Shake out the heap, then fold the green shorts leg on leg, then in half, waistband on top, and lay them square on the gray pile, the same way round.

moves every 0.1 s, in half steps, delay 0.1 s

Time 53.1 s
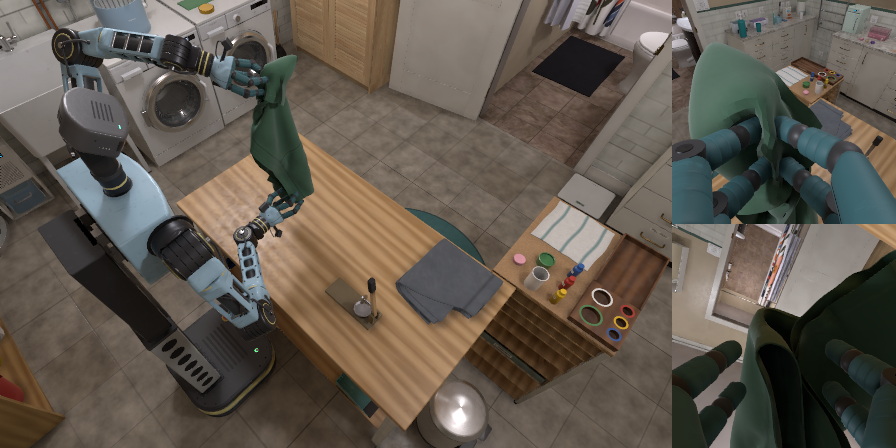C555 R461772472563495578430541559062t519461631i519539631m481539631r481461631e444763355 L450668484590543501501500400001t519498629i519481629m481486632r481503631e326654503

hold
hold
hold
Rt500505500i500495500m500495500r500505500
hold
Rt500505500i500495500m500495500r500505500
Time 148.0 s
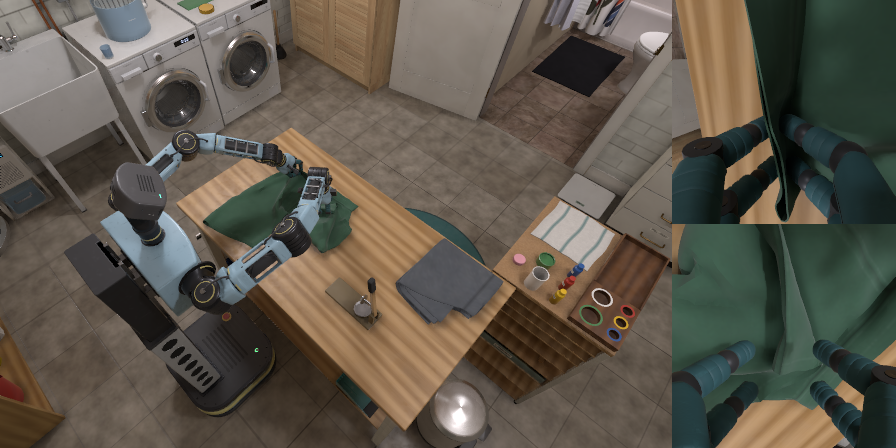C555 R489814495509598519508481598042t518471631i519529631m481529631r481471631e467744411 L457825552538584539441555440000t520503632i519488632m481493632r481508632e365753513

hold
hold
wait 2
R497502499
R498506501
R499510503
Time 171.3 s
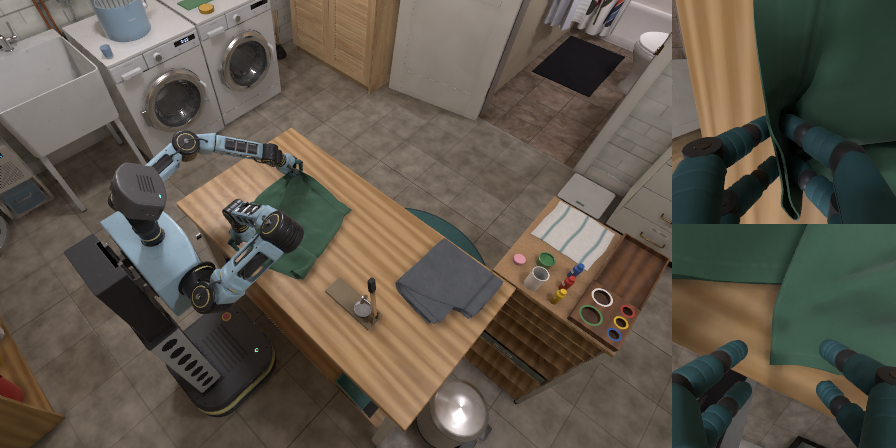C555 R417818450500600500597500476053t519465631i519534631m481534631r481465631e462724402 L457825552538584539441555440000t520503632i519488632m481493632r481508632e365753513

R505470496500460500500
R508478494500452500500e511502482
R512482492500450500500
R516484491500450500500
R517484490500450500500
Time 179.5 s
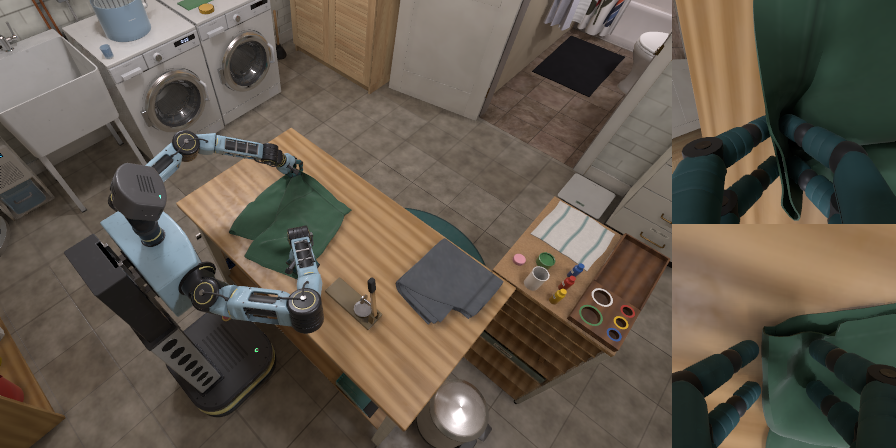C555 R470828431501600500413501549034t519475631i519525631m481524632r481474631e479751357 L457825552538584539441555440000t520503632i519488632m481493632r481508632e365753513

Rt500505500i500494500m500494500r500505500
Rt500505500i500494500m500494500r500505500
Rt500505500i500494500m500494500r500505500
Rt500505500i500494500m500494500r500505500
Rt500505500i500494500m500494500r500505500
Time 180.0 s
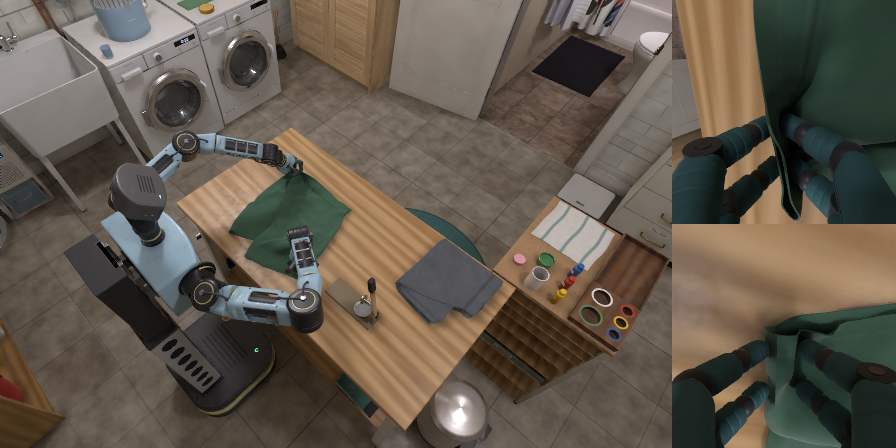C555 R470828431501600500413501549019t519482631i519517631m481517632r481481631e479751357 L457825552538584539441555440000t520503632i519488632m481493632r481508632e365753513

Rt500505500i500494500m500494500r500505500
Rt500505500i500494500m500494500r500505500
Rt500505500i500494500m500494500r500505500
Rt500505500i500494500m500494500r500505500
Rt500505500i500494500m500494500r500505500
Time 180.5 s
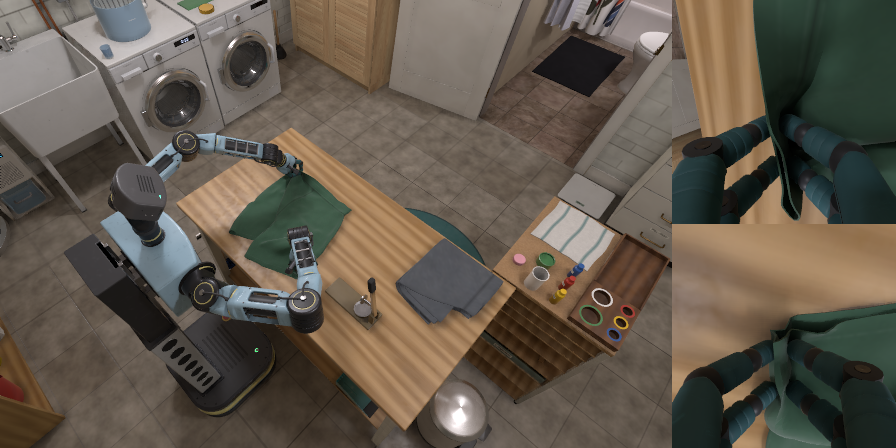C555 R470828431501600500413501549004t519490631i519509632m481508632r481488631e479751357 L457825552538584539441555440000t520503632i519488632m481493632r481508632e365753513

Rt500506500i500493499m500493499r500506500
Rt500507499i500491498r500507499
Rt500502499i500495498r500508499
Rt500509496i500486494m500487494r500512495
Rt500519490i500472484m500473484r500526485
Rt500527484i500461472m500462472r500537474
Rt500529482i500459469m500460469r500539471
hold
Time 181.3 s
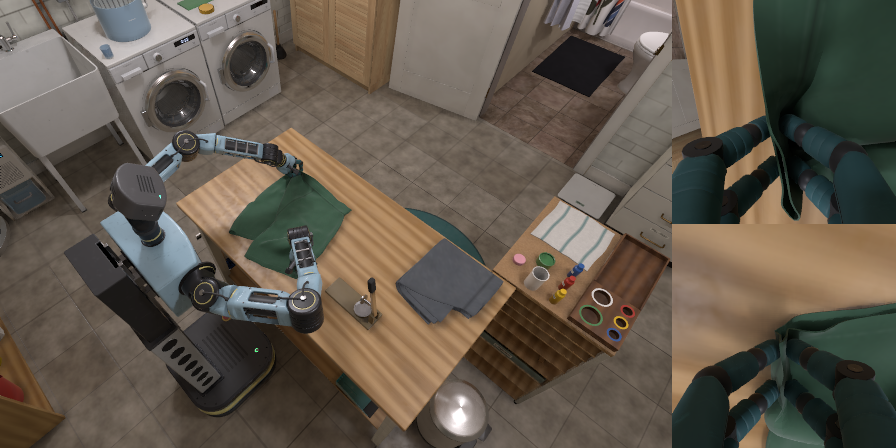C555 R470828431501600500413501549000t519492632i519508633m481506633r481490633e479751357 L457825552538584539441555440000t520503632i519488632m481493632r481508632e365753513

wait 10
R497492499
R497486499
R497474497e497486499
R496466495
R494458492498500501500
R491456489
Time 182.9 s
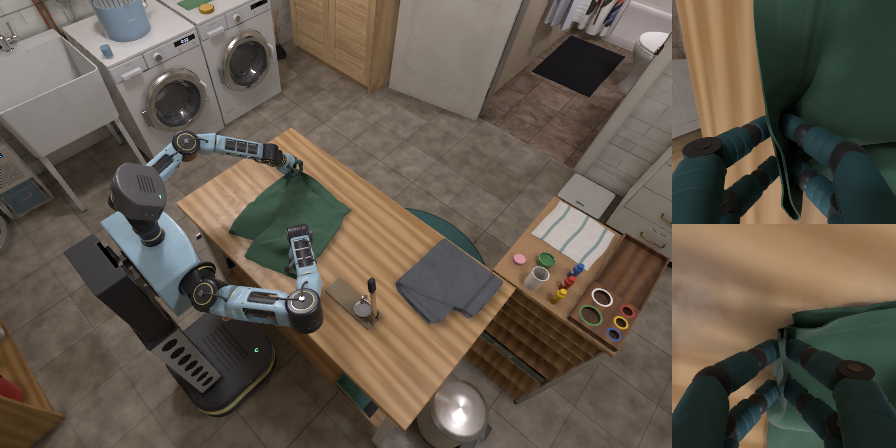C555 R470824430501600500413501549000t519492632i519508633m481506633r481490633e478750357 L457825552538584539441555440000t520503632i519488632m481493632r481508632e365753513

R489460485
R487468482
R485476476501504502500
R482484471501508502500
R477490464500512500500
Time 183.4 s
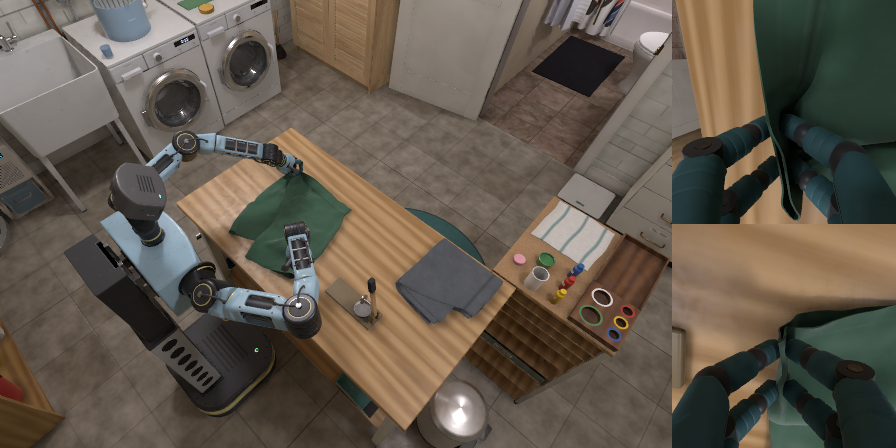C555 R467817426500600500414500551000t519492632i519508633m481505633r481490633e476749351 L457825552538584539441555440000t520503632i519488632m481493632r481508632e365753513

R475494459500514500500
R472494453498514501500
R472496453498514501500
R474498457498512501500
R476500461498510501500
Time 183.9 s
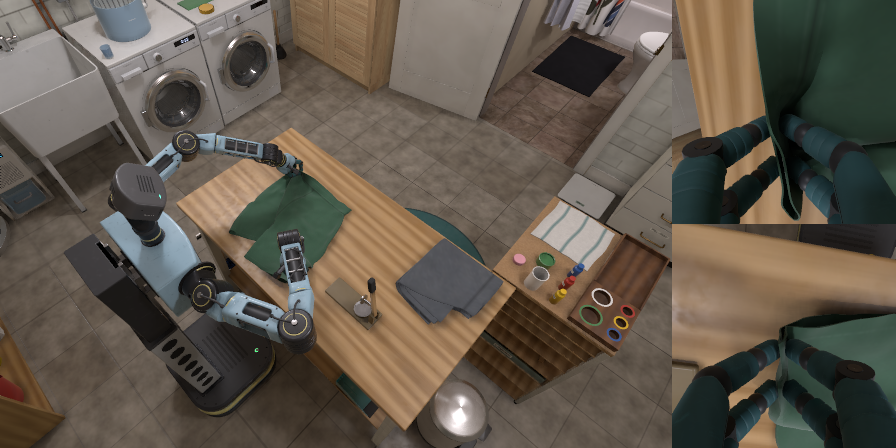C555 R463816418500600500419500558000t519492632i519508633m481505633r481490633e474752343 L457825552538584539441555440000t520503632i519488632m481493632r481508632e365753513

R478508466
R480516470
R479528474
R480536476
R485538481
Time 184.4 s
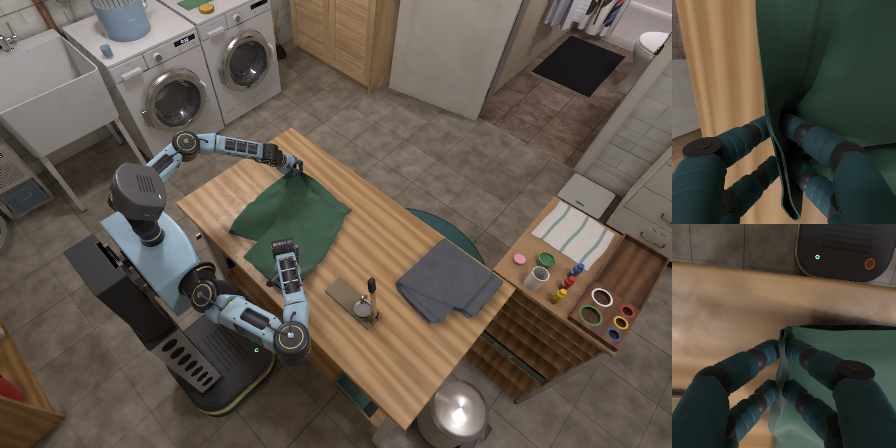C555 R459819412499600500421500561000t519492632i519508633m481505633r481490633e471756337 L457825552538584539441555440000t520503632i519488632m481493632r481508632e365753513

R488538483
R491532489
R492524493
R494514496
R497506497
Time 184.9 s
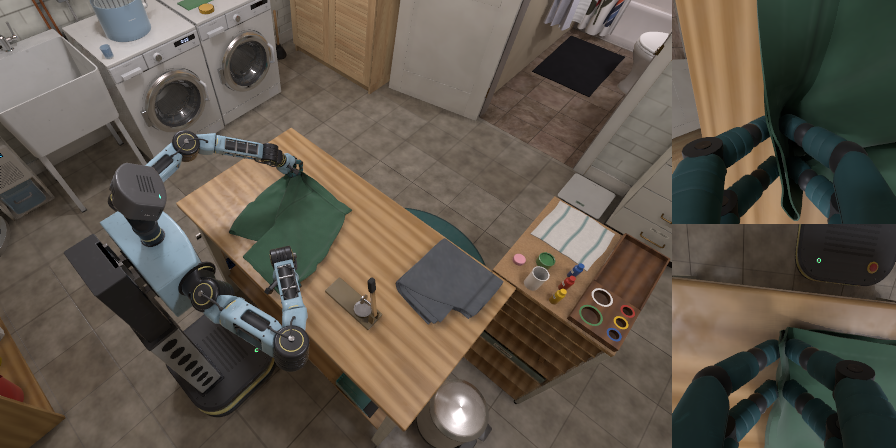C555 R457826409499600500421500561000t519492632i519508633m481505633r481490633e470759335 L457825552538584539441555440000t520503632i519488632m481493632r481508632e365753513

hold
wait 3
L498498501t499475483i500538474m500536473r500464473
L499496503t499488491i500525485m500522485r500478485
L502494504t499513499i500499497m500495497r500505497
L502490504t499525500i500481499m500477499r500522499
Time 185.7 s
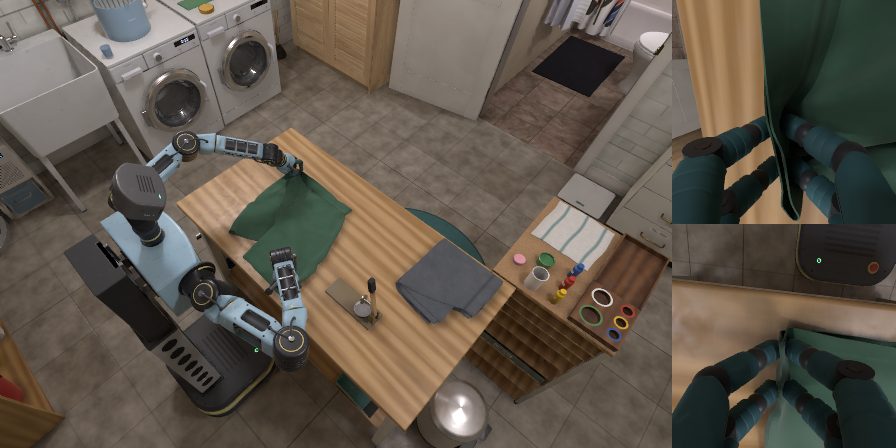C555 R457827409499600500421500561000t519492632i519508633m481505633r481490633e470759335 L457825552538584539441555440001t519506630i519489631m481492631r481509631e366753513

L502490505t499526501i500477500m500473500r500526500
L502490505t500520500
L502492504t500508500i500491500m500490500r500509500
L499490503m500498500
L498478501
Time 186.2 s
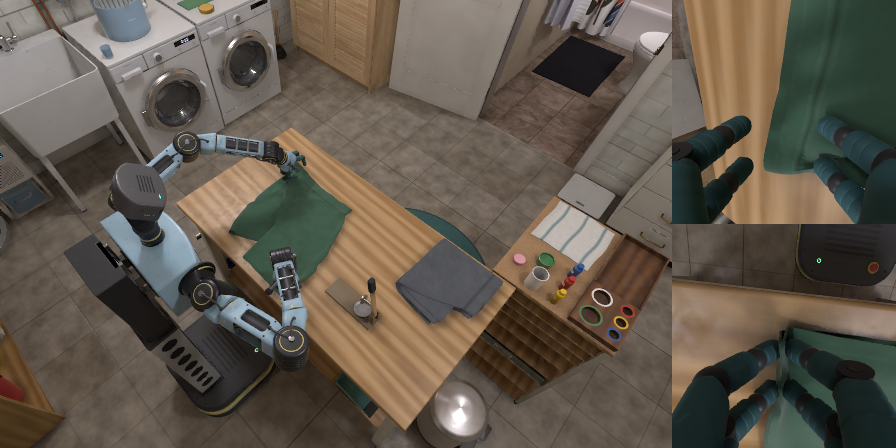C555 R457827409499600500421500561000t519492632i519508633m481505633r481490633e470759335 L458823553538584539441555440049t519533631i519467631m481467631r481533631e366753513

L496462502
L496442500
L492430497500498500500
L487432491493486499500
L479442483484474499500
